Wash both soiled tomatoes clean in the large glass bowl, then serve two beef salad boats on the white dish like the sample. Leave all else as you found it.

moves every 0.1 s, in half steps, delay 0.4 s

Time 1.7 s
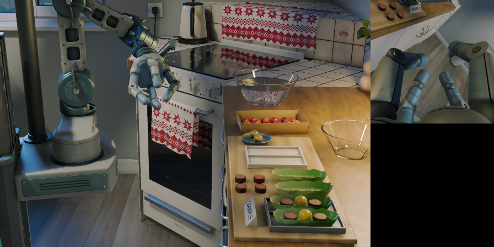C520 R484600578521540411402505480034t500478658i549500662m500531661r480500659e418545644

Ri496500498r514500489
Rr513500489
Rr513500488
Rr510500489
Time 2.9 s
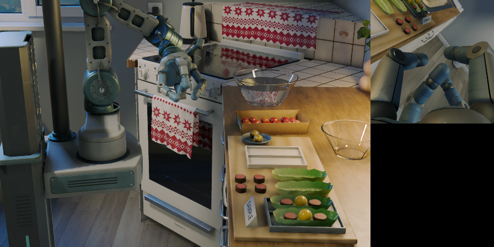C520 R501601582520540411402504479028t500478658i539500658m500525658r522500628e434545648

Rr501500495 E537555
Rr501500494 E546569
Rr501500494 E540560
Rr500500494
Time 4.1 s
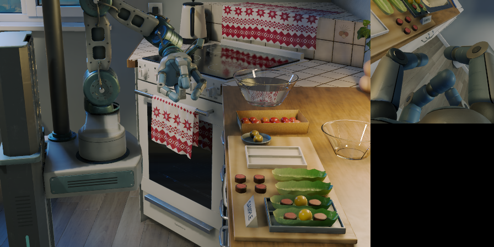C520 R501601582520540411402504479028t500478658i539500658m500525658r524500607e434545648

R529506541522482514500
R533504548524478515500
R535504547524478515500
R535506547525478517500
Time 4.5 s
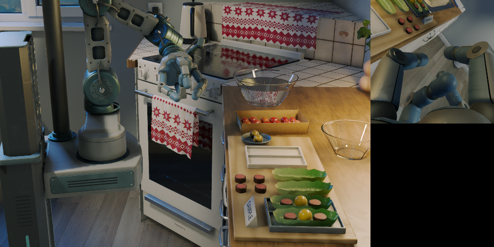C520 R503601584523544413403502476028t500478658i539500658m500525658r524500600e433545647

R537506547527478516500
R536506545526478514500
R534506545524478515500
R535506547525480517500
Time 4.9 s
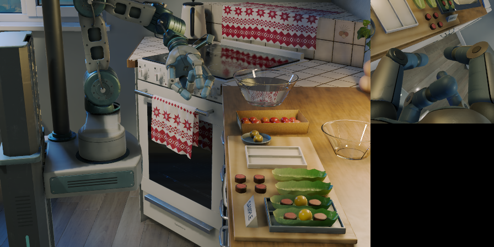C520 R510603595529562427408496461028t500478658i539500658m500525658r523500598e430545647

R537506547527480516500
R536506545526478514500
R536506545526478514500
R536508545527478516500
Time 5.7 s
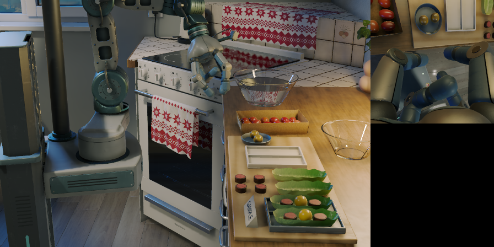C520 R525606616528589465427496432028t500478658i539500658m500525658r523500598e439545648

hold
R500498500
hold
R506504494502506499500
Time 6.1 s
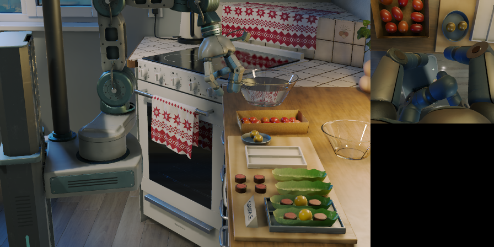C520 R531608623523595479435499424028t500478658i539500658m500525658r523500598e445545648

R518510479500518500500
R531516466500530500500
R534520463500534500500
R533520461500534500500
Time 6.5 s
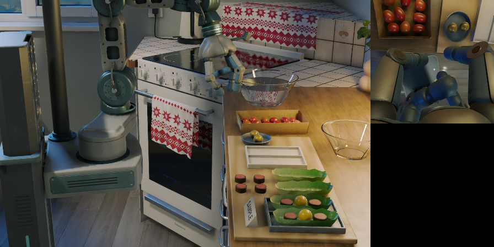C520 R531608623523595480434500425028t500478658i539500658m500525658r523500598e446545647

R534518463500532500500
R534520463500532500500
R534520463499534498500
R534518463499534498500
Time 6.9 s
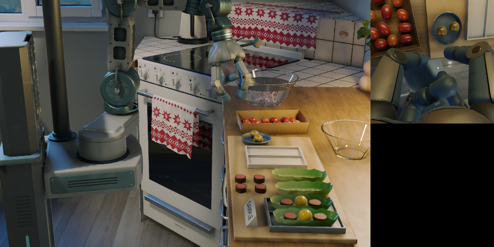C520 R538612616518595475418500442028t500478658i539500658m500525658r523500598e458545646

R534518463500532500500
R532518462500530500500
R530516465500526500500
R523512475499518498500
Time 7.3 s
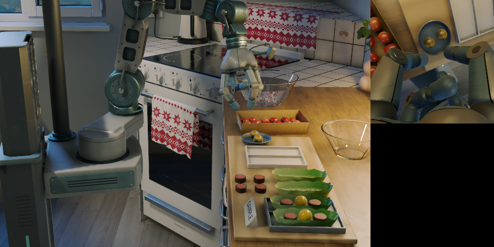C520 R545616608511595471407500464028t500478658i539500658m500525658r523500598e471547644

R513508487
R501502497498502501500
hold
R501500502500500500500
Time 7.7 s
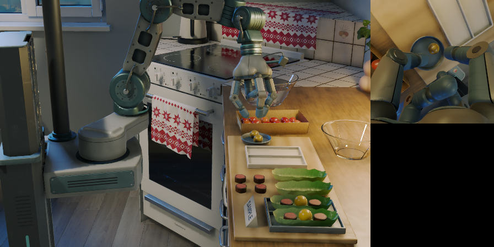C520 R551619601505595470401500483028t500478658i539500658m500525658r523500598e483550641

R501508496
R501528485
R505546477
R505554477e508514493
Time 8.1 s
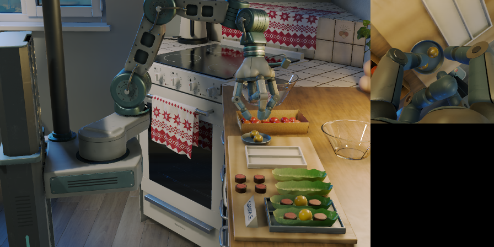C520 R551620600505595469401500484028t500478658i539500658m500525658r523500598e484550641

R502550482
R499540492
R501526496
R499512498
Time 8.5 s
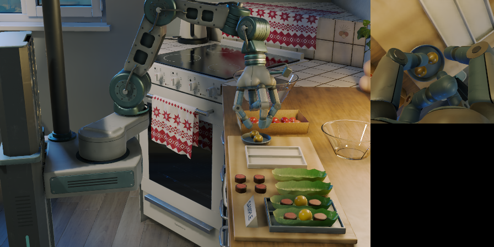C520 R552628596504595469401500484028t500478658i539500658m500525658r523500598e485552639

R500502500
hold
hold
Rt500502500m500497500
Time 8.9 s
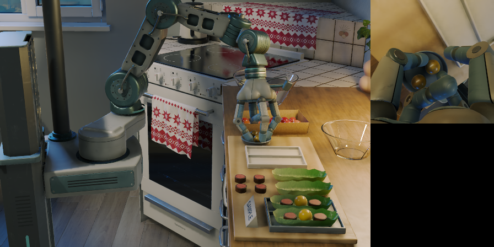C520 R552634595505595469401500484028t500478658i539500658m500525658r523500598e486553639

hold
hold
Rm500497500
Rt500502499
Rt500503499
Rt500504498m500498500
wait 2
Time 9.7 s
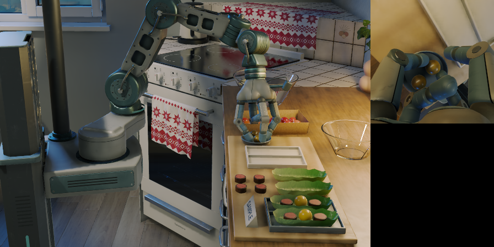C520 R552634595505595469401500484024t500479658i539500658m500522658r523500598e486553639

R501468502500494500500
R502436506500488500500
R504420526499478498500
R508424550499468498500
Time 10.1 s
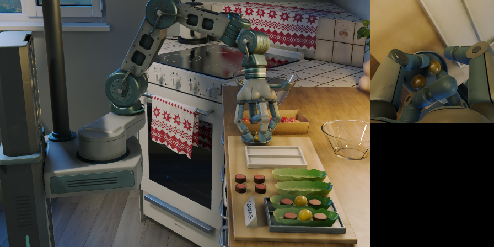C520 R552634595505595469401500484023t500481657i539500658m500523659r523500598e486553639

R512444574497462499500
R515466590498462501500
R516482598500462500500
R517486600499462498500
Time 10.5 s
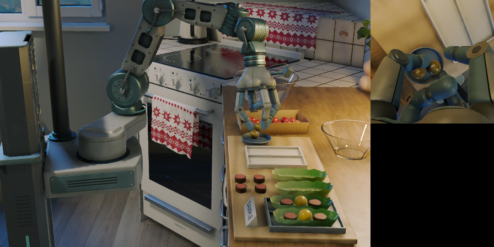C520 R553621599510595470404501472023t500481657i539500658m500523659r523500598e480550641

R517488600499462498500
R519490601499462498500
R519490599499462498500
R517488600499460498500
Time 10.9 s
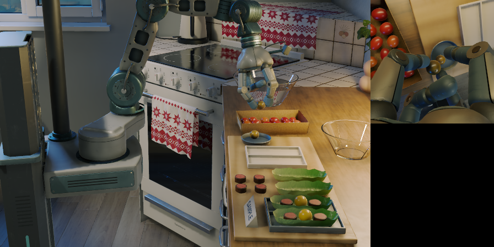C520 R556614616517595473414501449023t500481657i539500658m500523659r523500598e476549645

R517488600499460498500
R519490599499462498500
R519492599499462498500
R519494599499462498500
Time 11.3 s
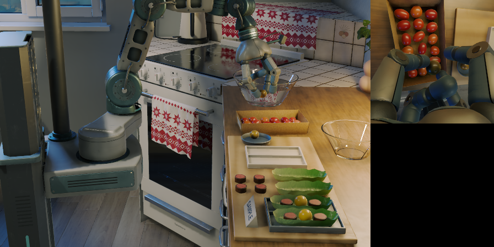C520 R560612640527594478435501424023t500481657i539500658m500523659r523500598e473549652

R519496599499462498500e511514528
R519498599499462498500
R517500600501462497500
R519502599501460497500
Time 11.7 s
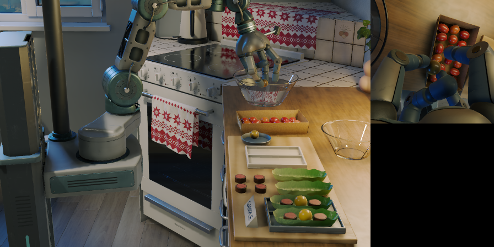C520 R564610662533593486459501409023t500481657i539500658m500523659r523500598e475550656

R520502599499462498500
R520502597499464498500
R517502581501474497500
R512498559502484499500
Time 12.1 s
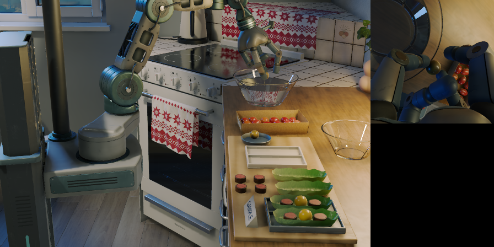C520 R567610681536593494483500401023t500481657i539500658m500523659r523500598e478553661

R507498534
R504500511
hold
hold
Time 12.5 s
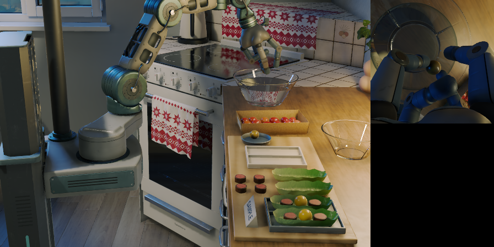C520 R571610701538593502508500400023t500481657i539500658m500523659r523500598e484557668

hold
hold
R502522499
R503548497
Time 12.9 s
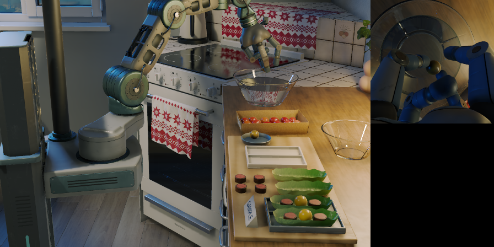C520 R571610706537593504511500401023t500481657i539500658m500523659r523500598e486558669

R506564492
R511568488
R525562498
R532550514
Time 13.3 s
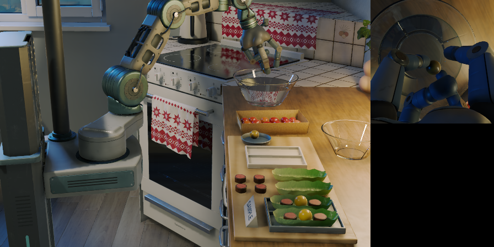C520 R572615706537593504511500401023t500481657i539500658m500523659r523500598e485558669

R511532526
R477514531e480508517
R452502514
R447500488
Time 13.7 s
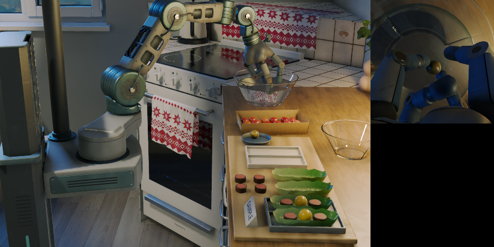C520 R577628706537593504510500401023t500481657i539500658m500523659r523500598e489561670

R469500464
R495500455
R528500465
R549500483
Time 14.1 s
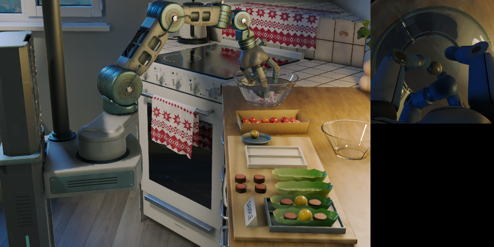C520 R570630709537593504511500401023t500481657i539500658m500523659r523500598e486561672

R549500513
R533502535
R501500542
R474500534
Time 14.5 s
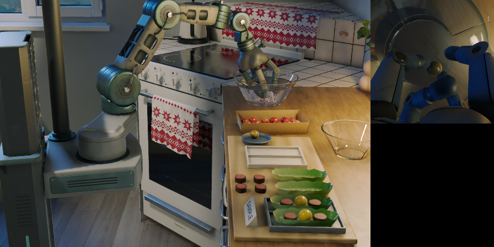C520 R573630701537593504511500401023t500481657i539500658m500523659r523500598e485559667

R452498514
R448500490
R468498467
R495500455
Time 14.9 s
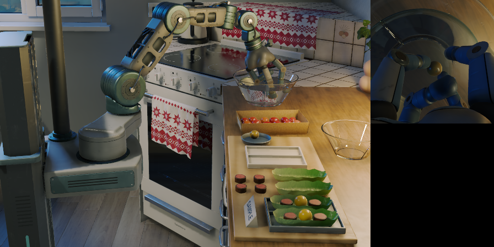C520 R575630709537593504511500401023t500481657i539500658m500523659r523500598e488562671

R530502465
R549500483
R549500513
R534500533
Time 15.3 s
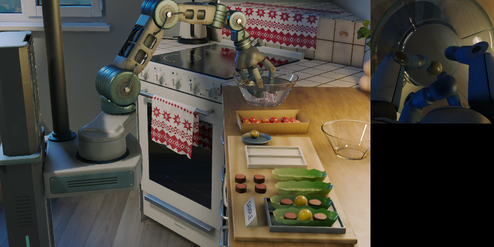C520 R568630704538593504511500401023t500481657i539500658m500523659r523500598e481557668

R501500542
R474500536
R452498514
R447500488
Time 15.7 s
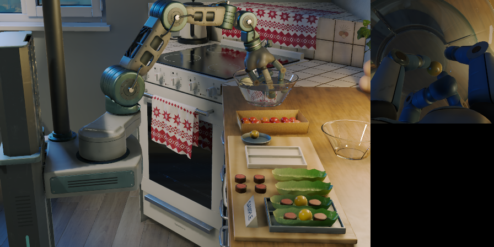C520 R577630705537593504511500401023t500481657i539500658m500523659r523500598e490562669

R468500467
R496500457
R528502465e513506489
R549500483
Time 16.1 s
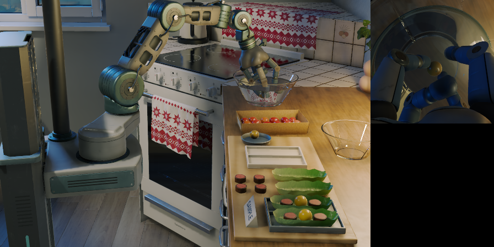C520 R570630709537593504511500401023t500481657i539500658m500523659r523500598e486561671

R549500513
R536500532
R501500542
R472500537
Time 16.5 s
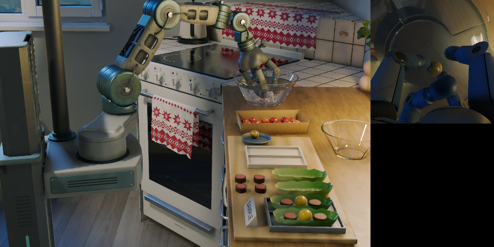C520 R573630702537593504511500401023t500481657i539500658m500523659r523500598e485559668

R452498514
R449500487
R467500465
R494500458
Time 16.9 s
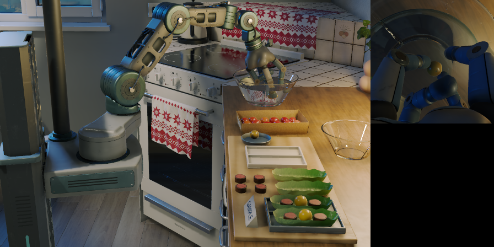C520 R574630709537593504511500401023t500481657i539500658m500523659r523500598e488562672

R528500465
R549500483
R550500511
R535500535
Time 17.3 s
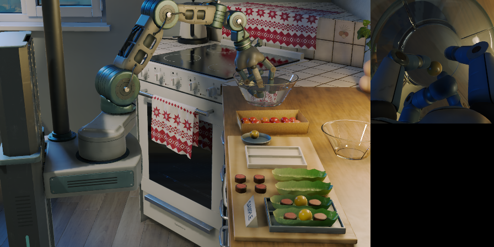C520 R568630704538593504511500401023t500481657i539500658m500523659r523500598e481558668

R502500544
R474498534
R463480508
R468458481
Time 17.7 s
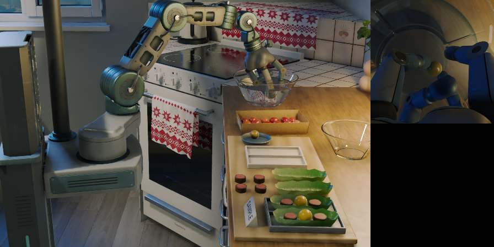C520 R577630705537593504511500401023t500481657i539500658m500523659r523500598e489562669

R489434474
R505420484
R507428496
R502446499
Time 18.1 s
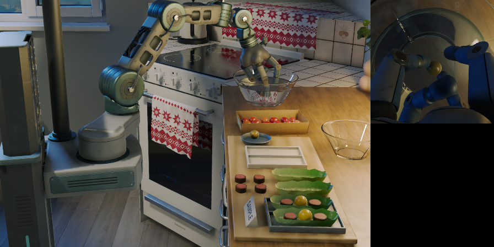C520 R571626707538593504511500401023t500481657i539500658m500523659r523500598e484559670

R500472500
R500492500
hold
hold
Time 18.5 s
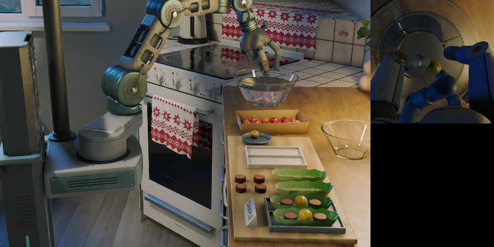C520 R572612705537593504511500401023t500481657i539500658m500523659r523500598e485558668

hold
R501500472500508500500
R502498442500518500500
R501496415500528500500e484490478
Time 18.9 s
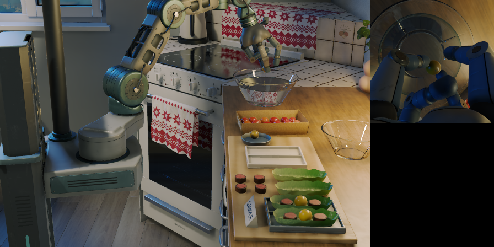C520 R571610705537593504511500401023t500481657i539500658m500523659r523500598e486558669

R501498403501532502500
R500498394501534502500
R503498389501536502500
R501502390501536502500
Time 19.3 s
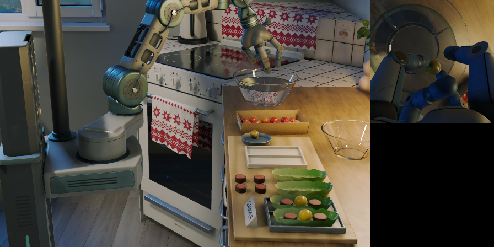C520 R572610695538593500499500400023t500481657i539500658m500523659r523500598e484556666

R502506392499536503500
R504510391499536503500
R504516391501536502500
R502518392501536502500
